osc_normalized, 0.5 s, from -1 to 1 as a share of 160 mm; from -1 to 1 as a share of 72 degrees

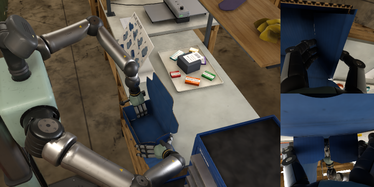R 538 -137 30, -3 87 -48, -100 -4 -1, 126, tips 0 -97 131, 23 102 129, 0 89 138, -23 97 134. L 549 86 41, 13 -3 -99, 1 100 -3, 51, tips 0 36 145, 23 -37 146, 0 -33 146, -23 -30 147. Base. Camera 157 -859 1225, 27 64 -72, 92 -40 -1

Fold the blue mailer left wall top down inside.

[0.000, 0.000, 0.000, 0.000, 0.000, 0.000, -1.00, 0.000, 0.000, 0.000, 0.000, 0.000, 0.000, 0.000, 0.000, 0.000, 0.000, 0.000, 0.000, -0.002, 0.043, -0.023, 0.008, -0.001, 0.000, 0.58, 0.000, -0.034, 0.001, 0.000, 0.025, 0.002, 0.000, 0.027, 0.001, 0.000, 0.029, -0.006, 0.000, 0.000, 0.000]
